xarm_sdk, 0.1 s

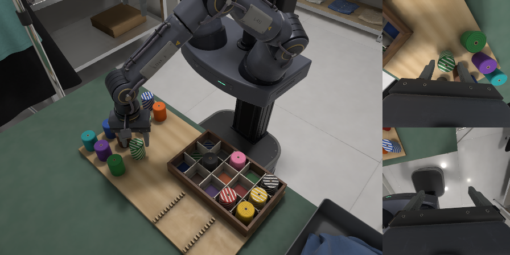R 281 -301 261, 0 0 -100, 0 -100 0, 110. L 575 83 76, 0 0 -100, 76 -65 0, 57. Base. Camera 806 611 780, -43 -49 -76, -75 66 -1
right.set_servo_cartesian([281.0, -301.3, 260.8, -180.0, 0.1, 0.0])
right.set_gripper_position(850)
left.set_servo_cartesian([574.6, 82.8, 76.1, 179.9, 0.0, 49.3])
left.set_gripper_position(437)
base.move(0.0, 0.0, 0.0)

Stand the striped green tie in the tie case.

right.set_servo_cartesian([281.2, -301.5, 260.7, -180.0, 0.0, 0.0])
left.set_servo_cartesian([574.7, 82.7, 67.2, 179.9, 0.1, 49.3])
